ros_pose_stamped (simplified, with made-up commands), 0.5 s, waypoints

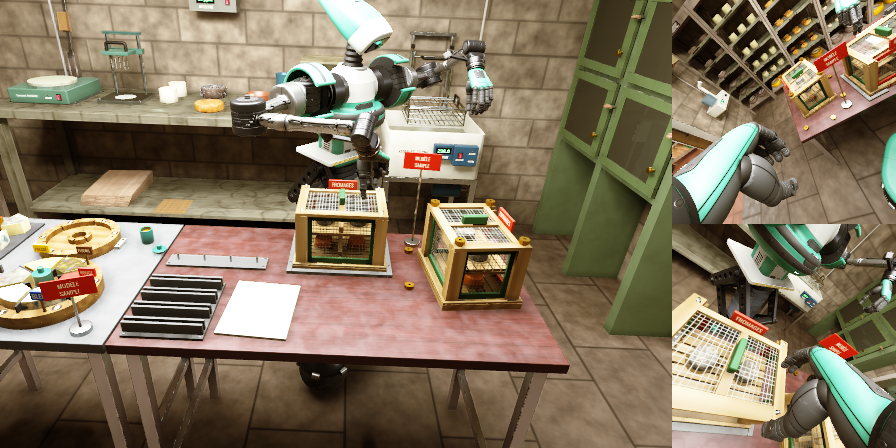R 374 -289 263, 5 4 -100, -47 89 1, 82, tips 16 -2 124, 24 95 126, 6 95 126, -9 40 66, -21 39 59. L 323 306 384, 0 0 -100, -79 61 0, 32, tips 15 -24 124, 21 -70 125, 4 -70 125, -13 -71 122, -28 -73 109. Base. Camera 1138 -1185 766, -62 63 -47, 70 71 3
right_pose: {position: {x: 0.3745, y: -0.2893, z: 0.2632}, orientation: {x: -0.239, y: 0.970, z: 0.015, w: 0.030}}
right_gripper: {position: 0.0817}
right_thumb: {thumb_x: 0.0155, thumb_y: -0.0016, thumb_z: 0.1243}
right_index: {index_x: 0.0237, index_y: 0.0950, index_z: 0.1258}
right_middle: {middle_x: 0.0061, middle_y: 0.0952, middle_z: 0.1255}
right_ring: {ring_x: -0.0095, ring_y: 0.0403, ring_z: 0.0655}
right_little: {little_x: -0.0211, little_y: 0.0387, little_z: 0.0593}
left_pose: {position: {x: 0.3233, y: 0.3064, z: 0.3837}, orientation: {x: 0.443, y: -0.896, z: -0.002, w: 0.002}}
left_gripper: {position: 0.0316}
left_thumb: {thumb_x: 0.0149, thumb_y: -0.0236, thumb_z: 0.1243}
left_index: {index_x: 0.0213, index_y: -0.0702, index_z: 0.1252}
left_middle: {middle_x: 0.0043, middle_y: -0.0701, middle_z: 0.1255}
left_ring: {ring_x: -0.0126, ring_y: -0.0707, ring_z: 0.1218}
left_little: {little_x: -0.0276, little_y: -0.0726, little_z: 0.1092}
base: {forward: 0.0000, left: 0.0000, turn_left: 0.000}

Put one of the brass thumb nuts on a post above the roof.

right_pose: {position: {x: 0.4640, y: -0.2838, z: 0.2072}, orientation: {x: -0.085, y: 0.994, z: 0.009, w: 0.073}}
right_gripper: {position: 0.0815}
right_thumb: {thumb_x: 0.0156, thumb_y: -0.0013, thumb_z: 0.1243}
right_index: {index_x: 0.0237, index_y: 0.0952, index_z: 0.1257}
right_middle: {middle_x: 0.0052, middle_y: 0.0955, middle_z: 0.1255}
right_ring: {ring_x: -0.0095, ring_y: 0.0401, ring_z: 0.0652}
right_little: {little_x: -0.0207, little_y: 0.0389, little_z: 0.0585}
left_pose: {position: {x: 0.3229, y: 0.3067, z: 0.3840}, orientation: {x: 0.436, y: -0.900, z: -0.003, w: 0.002}}
left_thumb: {thumb_x: 0.0147, thumb_y: -0.0227, thumb_z: 0.1243}
left_index: {index_x: 0.0213, index_y: -0.0710, index_z: 0.1250}
left_middle: {middle_x: 0.0043, middle_y: -0.0702, middle_z: 0.1255}
left_ring: {ring_x: -0.0126, ring_y: -0.0705, ring_z: 0.1217}
left_little: {little_x: -0.0278, little_y: -0.0720, little_z: 0.1092}
base: {forward: 0.0002, left: 0.0001, turn_left: 0.000}
